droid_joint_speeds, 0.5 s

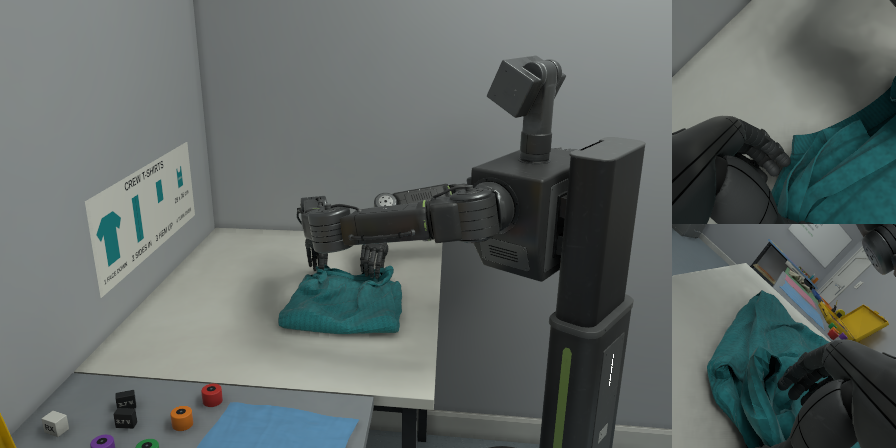R joints 66 21 -81 74 121 -66 -80, 469 40 31, -13 26 -96, -43 86 29, 51, tips 13 7 104, 18 71 105, 3 71 105, -10 71 102, -23 73 92. L joints 79 31 -90 72 85 -59 -7, 600 125 32, -18 20 -96, -64 72 26, 51, tips 13 -8 104, 17 -71 105, 3 -71 105, -10 -70 102, -23 -73 92. Torso joints 654. Base. Camera -593 1302 775, 65 -68 -34, -73 -69 -3

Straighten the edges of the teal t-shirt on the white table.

[0.13, -0.01, -0.12, 0.08, -0.19, 0.00, 0.19, 0.37, 0.000, 0.000, 0.000, 0.000, 0.000, 0.000, 0.000, 0.000, 0.000, 0.000, 0.000, 0.000, 0.000, 0.000, 0.000, -0.05, 0.11, 0.01, 0.13, -0.01, 0.27, -0.01, 0.38, 0.000, 0.000, 0.000, 0.000, 0.000, 0.000, 0.000, 0.000, 0.000, 0.000, 0.000, 0.000, 0.000, 0.000, 0.000, 0.000, 0.000, 0.000, 0.000]
